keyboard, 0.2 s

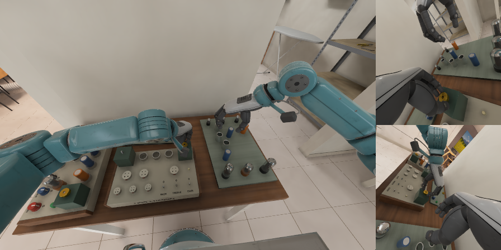R 149 337 309, -1 100 0, -94 -1 35, 46, tips 15 17 124, 21 77 125, 4 77 125. L -15 414 294, 2 100 2, -48 2 -88, 24, tips 16 -26 124, 22 -65 126, 4 -64 126. Base. Head -6 47. Camera 551, 0 73 69, 100 0 0

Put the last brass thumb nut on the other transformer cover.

L> a17 r12 w17 z13 thumb 0 10 0 index 0 -11 0 middle 0 -11 1
